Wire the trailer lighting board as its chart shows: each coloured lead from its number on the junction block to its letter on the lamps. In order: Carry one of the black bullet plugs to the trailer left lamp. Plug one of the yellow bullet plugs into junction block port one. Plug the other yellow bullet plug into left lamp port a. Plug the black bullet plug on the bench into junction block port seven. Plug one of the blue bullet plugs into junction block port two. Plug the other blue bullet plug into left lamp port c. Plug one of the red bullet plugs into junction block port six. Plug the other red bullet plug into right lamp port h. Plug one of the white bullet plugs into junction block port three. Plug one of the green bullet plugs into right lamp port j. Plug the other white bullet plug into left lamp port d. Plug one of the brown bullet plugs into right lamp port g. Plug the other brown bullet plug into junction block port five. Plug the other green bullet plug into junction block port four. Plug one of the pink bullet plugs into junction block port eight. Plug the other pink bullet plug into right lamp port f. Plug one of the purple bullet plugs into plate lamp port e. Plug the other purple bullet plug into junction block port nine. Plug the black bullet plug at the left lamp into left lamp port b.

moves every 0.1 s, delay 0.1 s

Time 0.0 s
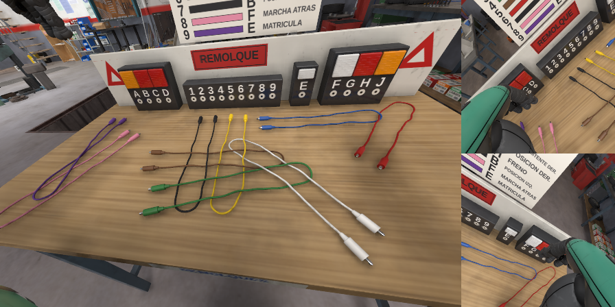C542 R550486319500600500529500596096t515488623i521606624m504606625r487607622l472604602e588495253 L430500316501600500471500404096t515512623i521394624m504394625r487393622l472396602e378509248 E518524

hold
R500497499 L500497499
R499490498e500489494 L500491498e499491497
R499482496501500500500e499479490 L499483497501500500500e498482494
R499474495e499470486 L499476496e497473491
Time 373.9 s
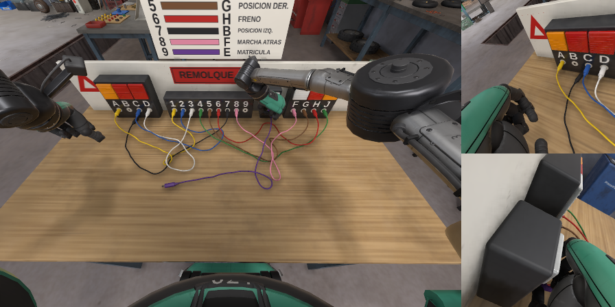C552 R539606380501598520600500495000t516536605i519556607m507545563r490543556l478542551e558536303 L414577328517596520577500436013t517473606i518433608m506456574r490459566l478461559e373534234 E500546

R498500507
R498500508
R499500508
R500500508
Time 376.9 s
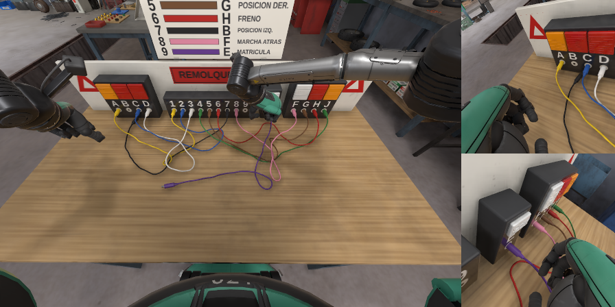C552 R526595361493598521595500531013t517527606i517567608m506543574r490540566l478539559e573523300 L414577327517597520577500436013t517473606i518433608m506456574r490459566l478461559e373534233 E500546

R450499457500461501500
R449501458500461501500
R449502459501462502500e496493500
R448503460501462502500e491495501
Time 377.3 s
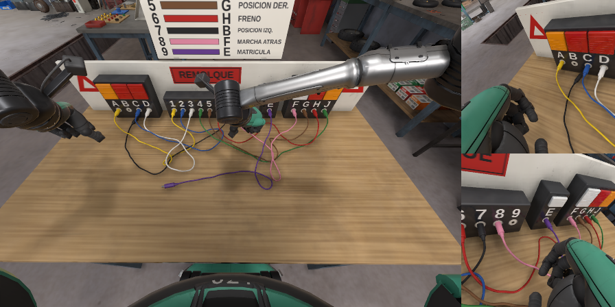C552 R503594341482597514561500579013t517527606i517567608m506543574r490540566l478539559e574518299 L414577327517597520577500436013t517473606i518433608m506456574r490459566l478461559e373534233 E500546

R448505460500463501500
R447504461500464501500
R447508460500465502500
R447509462500468502500
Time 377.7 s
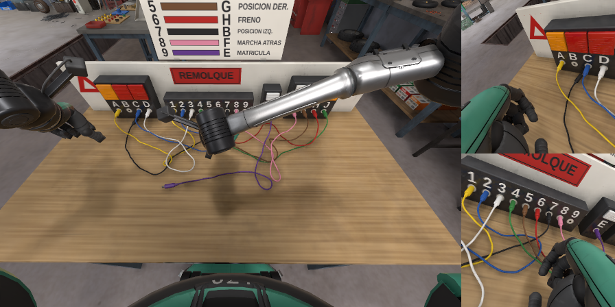C552 R484596327477597505521500598013t517527606i517567608m506543574r490540566l478539559e570518300 L414577328517597520577500436013t517473606i518433608m506456574r490459566l478461559e373534234 E500546

R449511463499471501500
R456512469499480501500
R466513476500489501500
R479512486500496501500
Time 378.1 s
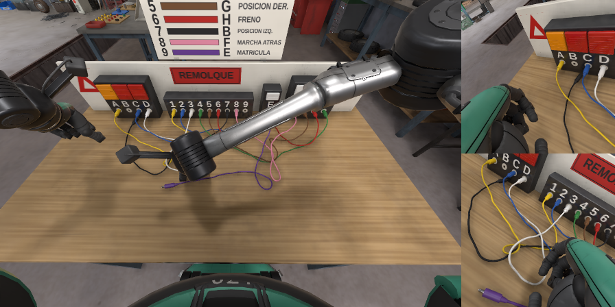C552 R465600312475597495482500598013t517527606i517567608m506543574r490540566l478539559e560521302 L414577327517597520577500436013t517473606i518433608m506456574r490459566l478461559e373534233 E500546

R488510492
R496506497500500501500
R499502499
hold
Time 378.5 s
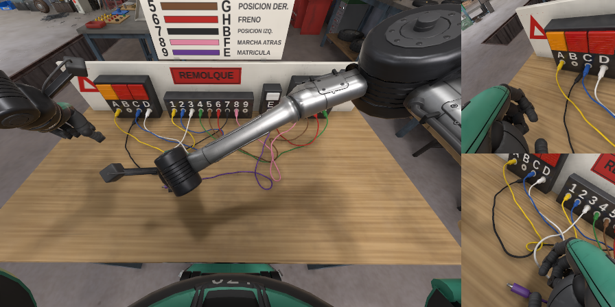C552 R459604307475597494479500598013t517527606i517567608m506543574r490540566l478539559e554524302 L414577328517597520577500436013t517473606i518433608m506456574r490459566l478461559e373534233 E500546

hold
R497512498500499500500
R494524496
R495527496
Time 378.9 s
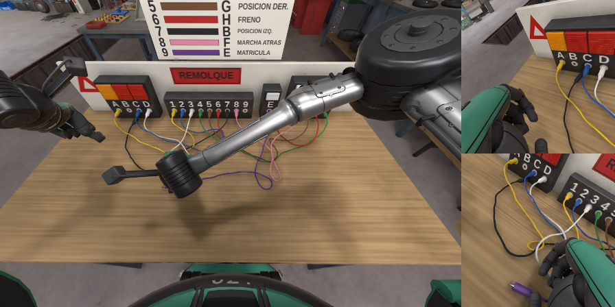C552 R458607307475597494478500598013t517527606i517567608m506543574r490540566l478539559e553525302 L414577328517597520577500436013t517473606i518433608m506456574r490459566l478461559e373534233 E500546

R497519498
R499512500500500500500
R500508499
hold
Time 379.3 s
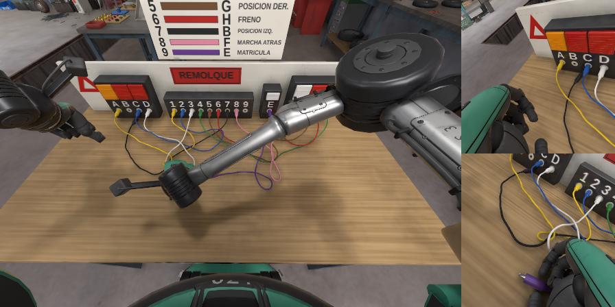C552 R457614306475597494478500597013t517527606i517567608m506543574r490540566l478539559e550530302 L414577328517597520577500436013t517473606i518433608m506456574r490459566l478461559e373534233 E500546

R500501500
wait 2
Rt500502501i500497500
Rt501505500i501495500
hold
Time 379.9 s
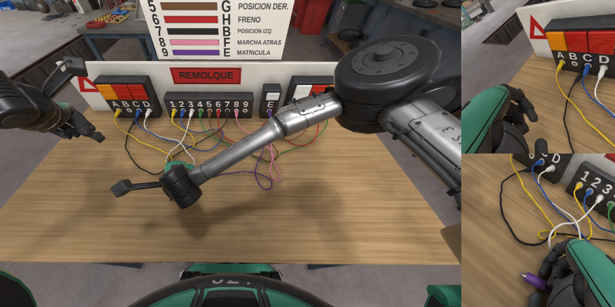C552 R457615306475597494478500597012t517528606i517566608m506543574r490540566l478539559e550531303 L414577328517597520577500436013t517473606i518433608m506456574r490459566l478461559e373534233 E500546

Rt500504500i501495500
Ri501495500
Ri500495500
Rt500502500i500495500
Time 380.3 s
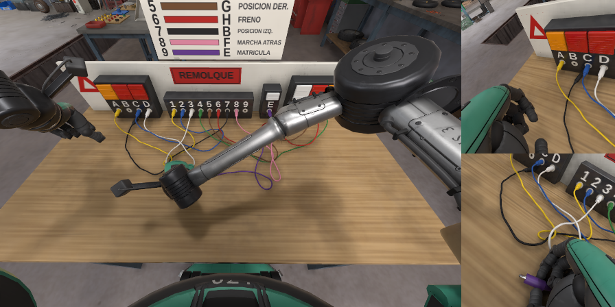C552 R457615306475597494478500597004t518532606i519559608m506543574r490540566l478539559e550531302 L414577328517597520577500436013t517473606i518433608m506456574r490459566l478461559e373534233 E500546

R501498500t500503500i500499500
R501496500t500506497i501493496m500500499r500500499l501500499
R501492500t502514492i503486491m500500497r500500497l501500497
R502488500t502517490i504483488
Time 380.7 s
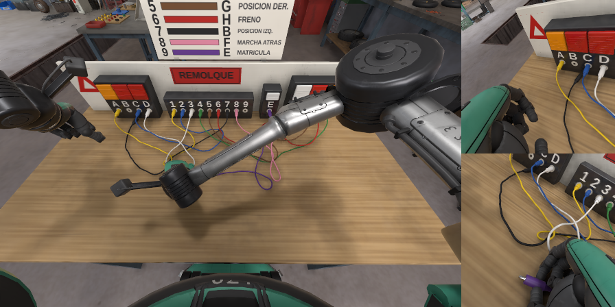C552 R457614306475597494478500597001t518534606i518557608m506543574r490540566l479539559e550530302 L414577327517597520577500436013t517473606i518433608m506456574r490459566l478461559e373534233 E500546

R503483500t502512493i503488492m500500497r500500497
R503480500t501509496i502491496m500500497r500500497l501500498
R503478501m500500497l501500498
R502478500m500500497r500500497l500500498
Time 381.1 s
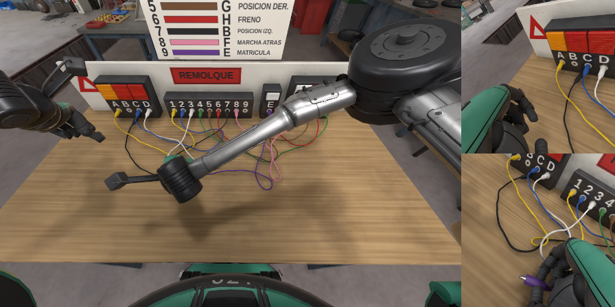C552 R458606306475597494478500597000t518535606i519556608m506543569r490540561l479539555e553525302 L414577328517597520577500436013t517473606i518433608m506456574r490459566l478461559e373534233 E500546

R502485501i501490495m500500497r500500497l500500498
hold
Rm500500497r500501497l500501498
hold
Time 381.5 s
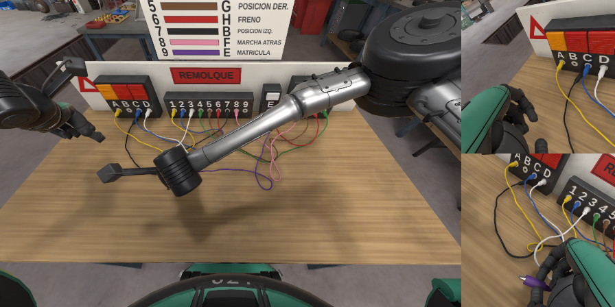C552 R459602307475597494478500597000t518534606i519556608m506543566r491540559l479539553e554523302 L414577328517597520577500436013t517473606i518433608m506456574r490459566l478461559e373534233 E500546

hold
R504490503499504500500m500501498r499501499l500501499
R510480508498510500500
R519476517497520501500t501510495i502489494r499501499l500501499e511486498
R527480525496529502500m500501499r500502499
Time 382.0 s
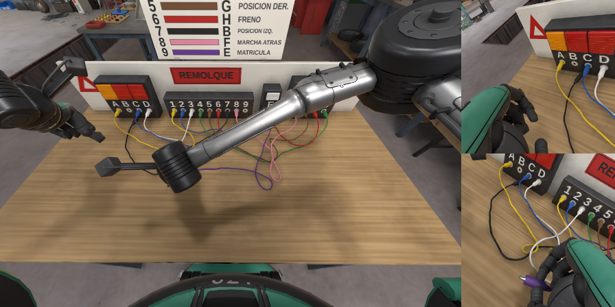C552 R461597309474596495486502599001t518534606i519556608m506544563r490541557l478541552e557520302 L414577328517597520577500436013t517473606i518433608m506456574r490459566l478461559e373534233 E500546

R532485530496534502500t502513493i503488492
R533489531495535502500t502515492i503486491
R533493531495535503500t502517490i503484489
R533496531496535503500t502519489i504482488
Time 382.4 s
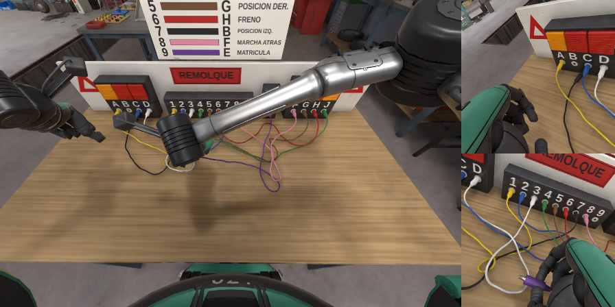C552 R473592321470595502531508595001t518535606i519556608m506545562r490543556l478542551e562519301 L414577328517597520577500436013t517473606i518433608m506456574r490459566l478461559e373534233 E500546

R535499532497535504500t502518489i503483488
R535500532497534504500i503483488
R535501534498534504500
R535502534499534504500t502513493i502487492m500500499r500501499l500501499
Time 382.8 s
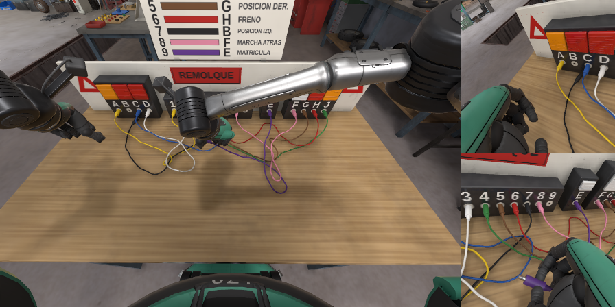C552 R487591334468594512570515569001t517535606i519556608m506545562r490543556l478542551e566522301 L414577328517597520577500436013t517473606i518433608m506456574r490459566l478461559e373534233 E500546

R537504536499534505500t501509496i501491495
R538507537500534505500
R539511540500532504500t501510495i502490494
R538513541501529504500t502513493i503488493m500500501
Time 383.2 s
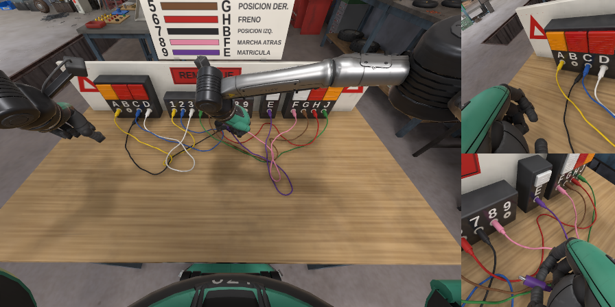C552 R500593347469592524591521535001t517535606i519556608m506545562r490544555l478543550e569525301 L414577328517597520577500436013t517473606i518433608m506456574r490459566l478461559e373534233 E500546

R532515536501520503500t502512493
R523515528501511501500t502513493
R513513517t502515492i503486491r499500501l500499501
R506509510t502517490i503484489
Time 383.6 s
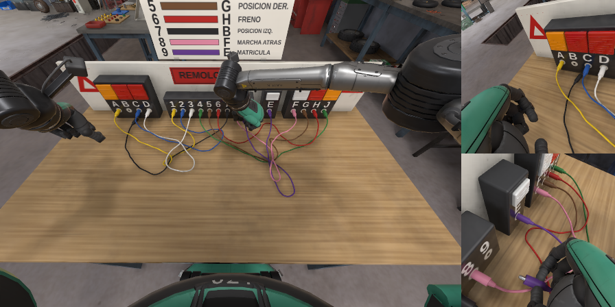C552 R513599362475591533597524507001t518535606i519556608m506545562r490544555l478543550e570530301 L414577327517597520577500436013t517473606i518433608m506456574r490459566l478461559e373534233 E500546

R501505504t502516491i503485490
R500502501t501511494i502489493m500500499r500500499l500500499
Rt501509495i501491495
Rl501500500
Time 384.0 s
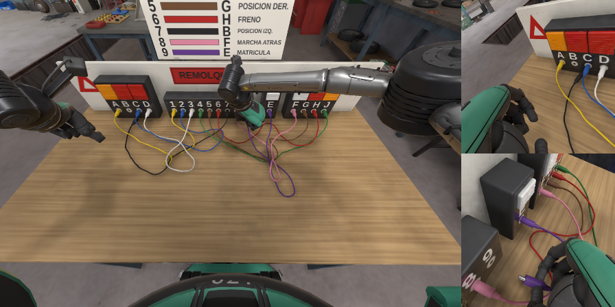C552 R514601365475591533597524507001t518535606i520556608m506545562r490543556l477542551e569531302 L414577328517597520577500436013t517473606i518433608m506456574r490459566l478461559e373534233 E500546

Rm500500501
R500501504498502500500
R500504511494505501500
R499508517490508501500
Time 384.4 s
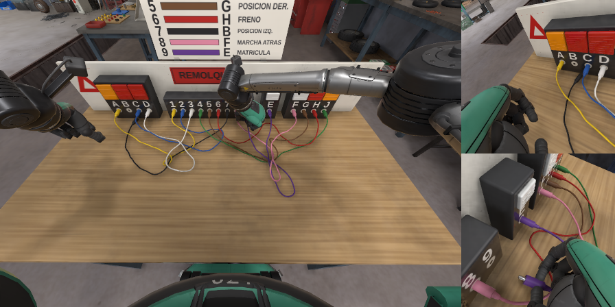C552 R514602365475591533597524506001t518535606i519556608m506545562r490543555l478542551e568531302 L414577328517597520577500436013t517473606i518433608m506456574r490459566l478461559e373534233 E500546

R499509520488509501500t502510495i502490494r500500501
R499509518489508501500t502513493i502488492
R500505515493506502500t502515492i502486491
R501503511496503501500t502517490i500484490
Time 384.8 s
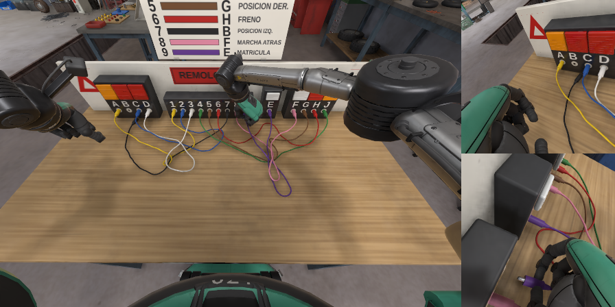C552 R514606372477595520596525490001t518535606i521556608m506545563r490543556l478542551e554537302 L414577327517597520577500436013t517473606i518433608m506456574r490459566l478461559e373534233 E500546

R501500508t503519488i503483488
R500500506500500500500t503521487i504481487
R500499506t502517490i503484489m500500499r500500499
R500500507t502512494i503488493r500501498l500501499
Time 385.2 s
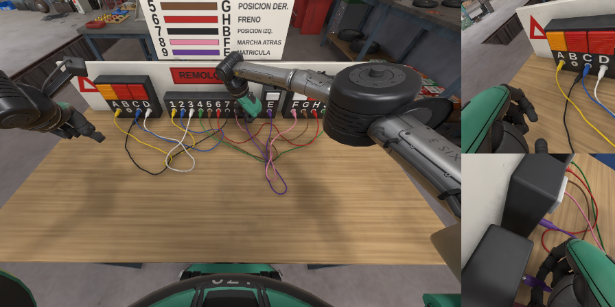C552 R514606376477595519596526488000t518535606i519556608m506545563r490543556l478542551e549538302 L414577328517597520577500436013t517473606i518433608m506456574r490459566l478461559e373534233 E500546

R500499507t501509496i501491495
R501500506i502491495r500500499
Rt502511494i502489493r500499501
Rt503513493i503486492m500500501l501499501
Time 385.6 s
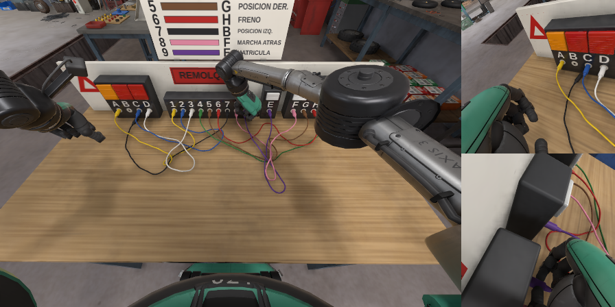C552 R514606378477595519596526488001t517535606i518556608m506545562r490544555l478543550e546538302 L414577328517597520577500436013t517473606i518433608m506456574r490459566l478461559e373534234 E500546

Rt504515491i503484490
Rt504517490i502483488
Rt504519488i504481487
Rt504520488i504481486
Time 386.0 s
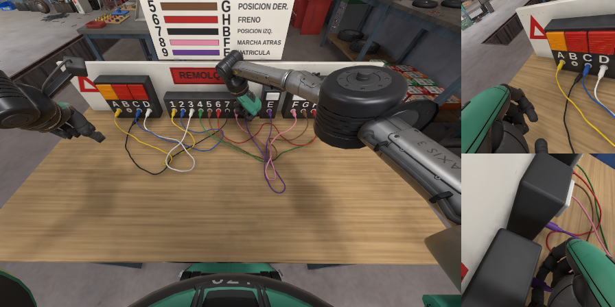C552 R514606378477595519596526488001t517535605i519556608m506545563r490543556l478542551e546538302 L414577328517597520577500436013t517473606i518433608m506456574r490459566l478461559e373534234 E500546

R501499503
R501499506
R501500508
R502500509e489506497
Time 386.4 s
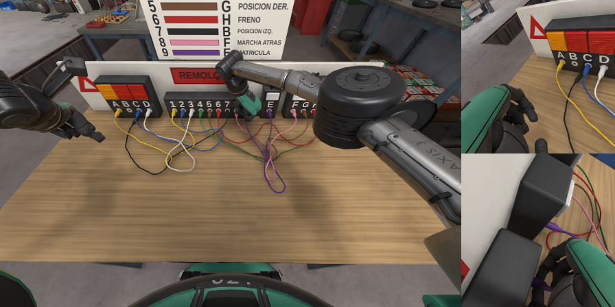C552 R514606378477595519596526488000t516536605i519556608m506545563r490543556l478542551e545538302 L414577328517597520577500436013t517473606i518433608m506456574r490459566l478461559e373534234 E500546

R502500507e493506498
R502500506
R502500507
R500500507
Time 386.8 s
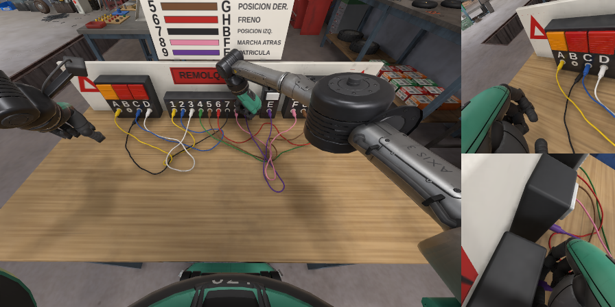C552 R514606380477595519596526488000t516536605i519556608m506545563r490543556l478542551e543540302 L414577328517597520577500436013t517473606i518433608m506456574r490459566l478461559e373534234 E500546

R498500507
R498500507
R499500507
R500500507
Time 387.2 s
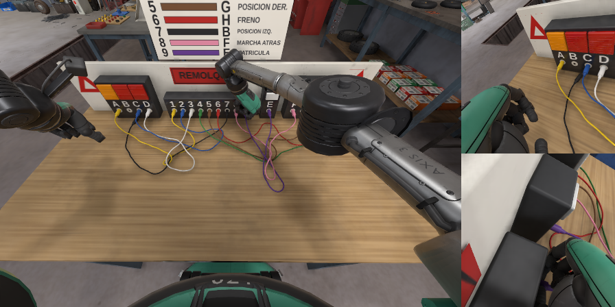C552 R514606381477595519596526487000t514536605i519557608m506545563r490543556l478542551e539541301 L414577328516596520577500436013t517473606i518433608m506456574r490459566l478461559e372534234 E500546

R501500507
hold
hold
R500500503 L498505507500494500500
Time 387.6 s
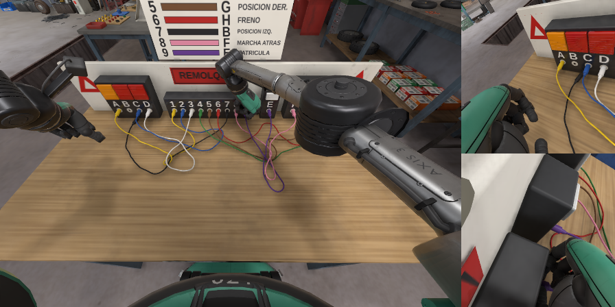C552 R514606381477595519596526487000t513537605i519557608m506545563r490543556l478542551e539541301 L414577328517596520577500436013t517473606i518433608m506456574r490459566l478461559e372534234 E500546

R501500500t505514492i503484490 L497510512500486500500
R500500500t502505497i501494497 L496517519500476500500
R500500500t499500500i500501500 L495521523500470501500
R500499500t499499500 L494525525500466501500
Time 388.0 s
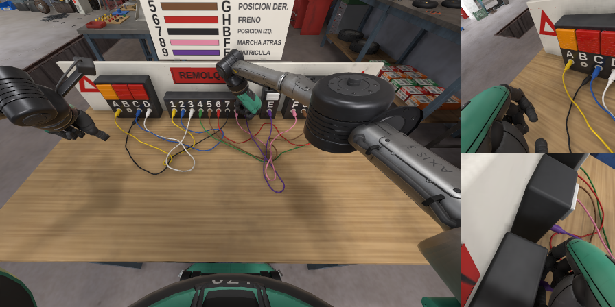C552 R514606380477595520596526488000t514536605i519557608m506545563r490543556l478542551e543540301 L413580331513596523587500450014t517473606i518433608m506456574r490459566l478461559e373529241 E500546

R501497498t500498500i500501500 L494527525500465501500
R503491496t500497500i500501500 L494530527500465500500
R504484492t500496501i500503499 L494533527500468500500
R507480487500499500500t500497500 L494532522501476501500e527503540
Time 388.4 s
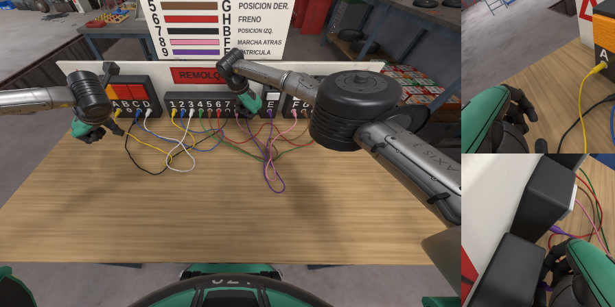C552 R515605379477595519596526488003t513534605i519559608m506545563r490543556l478542551e546539301 L410591341501597526600500496014t517473606i518433608m506456574r490459566l478461559e382523264 E500546

R512479480500496499500t502498501i499503500m500499505r500499502l500499501 L495528516501485501500
R523477472501491497500t503496500i499505500m500499506r500498506l500498505 L497520509
R535477465501486495500t503496501m500500506r500498505l500499504 L499514504500498500500
R544478463501483494500m500500506r500497505l501499506
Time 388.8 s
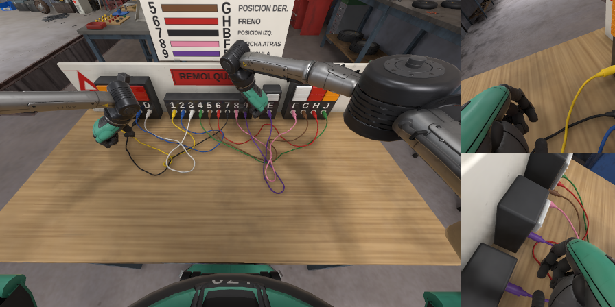C552 R521596370478596519597523496010t515529606i518564608m506544568r490541559l478540554e569532302 L408605349495597525598500520014t517473606i518433608m506456574r490459566l478461559e392526278 E500546

R549480463502481494500m500500505r500498503 L500501500
R551484464502481494500t501500500m500499504r500499503l501499504
R553486464502480494500l500500502
R553487465503480494500r500500502
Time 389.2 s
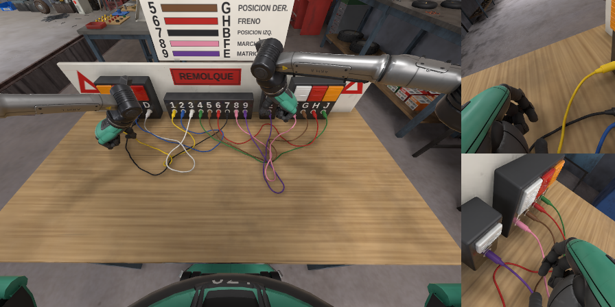C552 R538589358481597518597516518013t517527606i518566608m506544573r490539563l479539558e590527295 L408605349495597525598500520014t517473606i518433608m506456574r490459566l478461559e391526278 E500546

R554488466503481495500m500500501r500501501
R554489467504482496500r500501501
R555490467504482496500r500501501
R555491467504483496500
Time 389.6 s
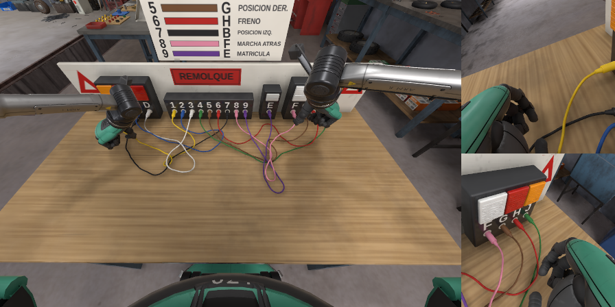C552 R559584345482597518590508544012t517527606i518566608m506543574r490540565l478539559e613525275 L408605349495597525598500520014t517473606i518433608m506456574r490459566l478461559e391526278 E500546

R554492468504484496500
R547494473503488497500
R537495479502493498500
R525496487501497499500 L500500500
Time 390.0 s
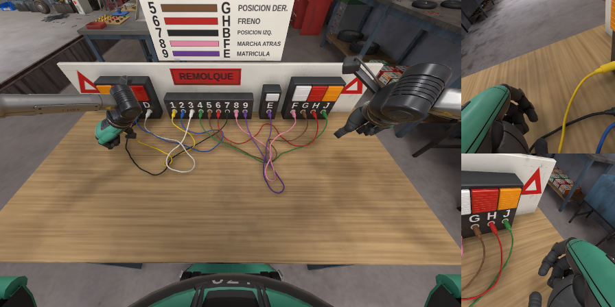C552 R582581332483597520577501563012t517527606i518566608m506543574r490540566l478539559e629531241 L408605349495597525598500520014t517473606i518433608m506456574r490459566l478461559e391526278 E500546

R516498492500499500500
R508499496
hold
hold
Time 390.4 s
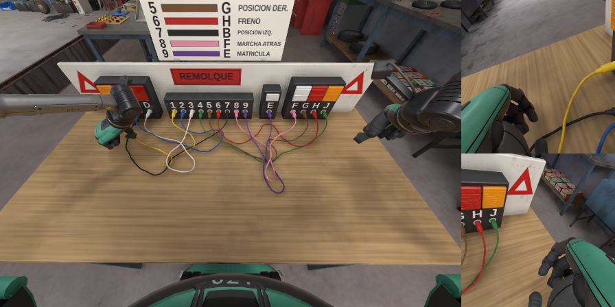C552 R588580328483597520576500565012t517527606i518566608m506543574r490540566l478539559e630533234 L408605349495597525598500520014t517473606i518433608m506456574r490459566l478461559e391526278 E500546

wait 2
L500510500t500498500i500502500
L499520499t500498499i500502499
L499522499t501492497i501508497m500500498r500500498l501500498
L499516500t500498500i500501500m500501500r500501500l501500500
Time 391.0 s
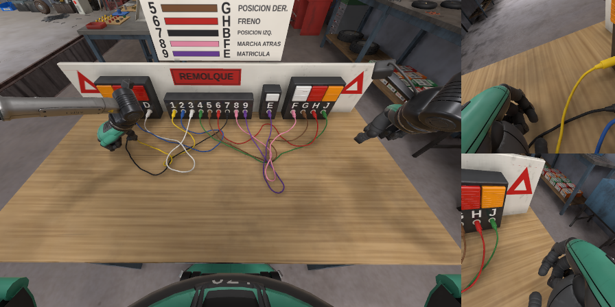C552 R588580328483597520576500565012t517527606i518566608m506543574r490540566l478539559e630533235 L408609349495597525598500520012t517472606i518434608m506456574r490459566l478461559e392528279 E500546

L500510500t501495498i501506498m500500499r500500499l500500499
L500506499t500503502i500499502m500500501r500500501l500500501
Lt500501500i500502500
L500501500t499502501i499498501r500500501
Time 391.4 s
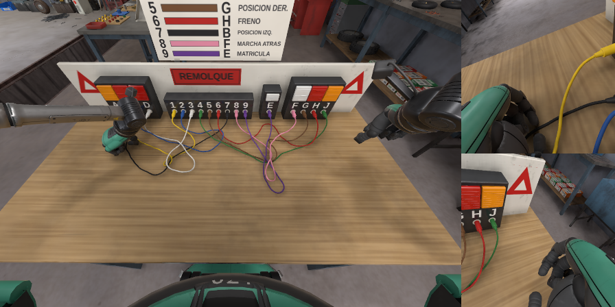C552 R588580328483597520576500564012t517527606i518566608m506543574r490540566l478539559e630533234 L408614349495597525598500520005t518467605i518439607m506457574r490460565l479461559e393530280 E500546

Lt499501501
Lt499501502
Li500499501
Lt500497502i501504501
Lt500497501
Lt500497501i500505500
